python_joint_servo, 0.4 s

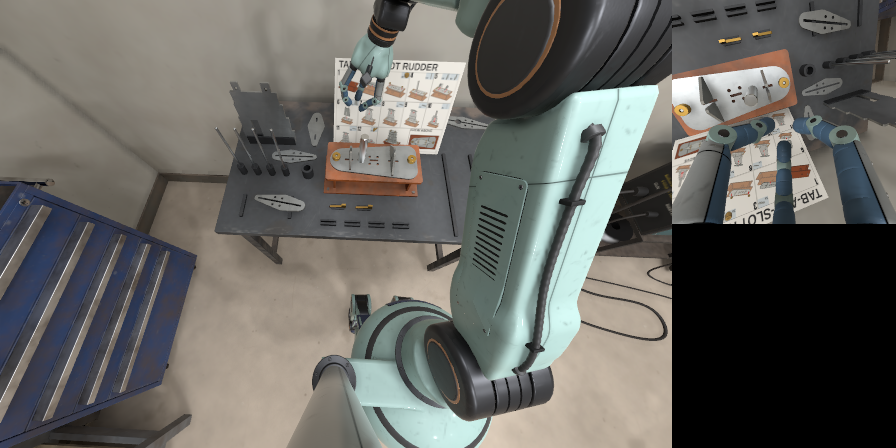R joints -13 30 72 13 69 -40, 553 185 1070, -2 24 -97, 67 72 16, 25, tips 0 -20 147, 17 10 146, -18 10 147. Torso joints 276. Base. Camera 29 213 1501, 37 2 -93, 5 -100 0
arm.servo_j([-0.224, 0.523, 1.260, 0.222, 1.198, -0.692])
arm.gripper.move(0.025)
arm.move_thumb(0.000, -0.020, 0.147)
arm.move_index(0.017, 0.010, 0.146)
arm.move_middle(-0.018, 0.010, 0.147)
torso.move(0.276)
base.move(0.000, 0.000, 0.000)

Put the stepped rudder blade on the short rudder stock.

arm.servo_j([-0.312, 0.603, 1.098, 0.437, 1.255, -0.181])
arm.move_index(0.017, 0.011, 0.146)
arm.move_middle(-0.018, 0.011, 0.147)
